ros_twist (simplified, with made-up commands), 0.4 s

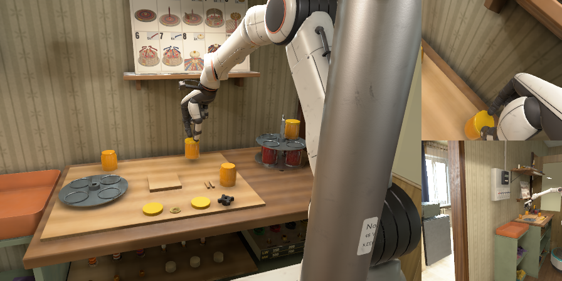R 779 82 119, 0 0 -100, 98 21 0, 15, tips 20 41 177, 22 89 178, 9 64 89, -15 61 79, -31 60 72. Base. Camera -219 321 443, 90 -28 -32, -30 -96 1

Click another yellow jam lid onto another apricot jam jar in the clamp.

twist: {linear: {x: -0.131, y: -0.155, z: 0.074}, angular: {x: -0.01, y: 0.00, z: -0.25}}
gripper: {position: 0.000}
thumb: {thumb_x: 0.000, thumb_y: 0.000, thumb_z: 0.000}
index: {index_x: 0.000, index_y: 0.000, index_z: 0.000}
middle: {middle_x: 0.000, middle_y: 0.000, middle_z: 0.000}
ring: {ring_x: 0.000, ring_y: 0.000, ring_z: 0.000}
little: {little_x: 0.000, little_y: 0.000, little_z: 0.000}
cmd_vel: {linear: {x: 0.000, y: 0.000}, angular: {z: 0.000}}
